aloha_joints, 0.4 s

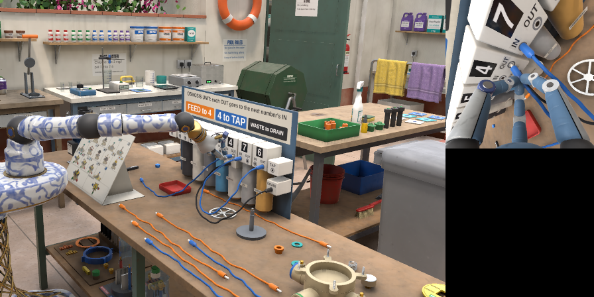R joints 70 79 81 45 135 -48 -41, 681 -455 215, 78 6 -62, -62 -5 -78, 2, tips 0 -9 145, 11 4 147, -5 2 148. Torso joints 517. Base. Camera -482 -1882 741, 61 75 -26, 78 -62 4
[1.218, 1.383, 1.417, 0.788, 2.353, -0.842, -0.719, 0.01, 0.000, -0.009, 0.145, 0.011, 0.004, 0.147, -0.005, 0.002, 0.148, 0.517, 0.000, 0.000, 0.000]

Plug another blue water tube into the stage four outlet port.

[1.149, 1.396, 1.419, 0.689, 2.353, -0.868, -0.740, 0.00, 0.000, -0.006, 0.144, 0.002, 0.001, 0.143, 0.004, -0.002, 0.143, 0.517, 0.000, 0.000, -0.001]
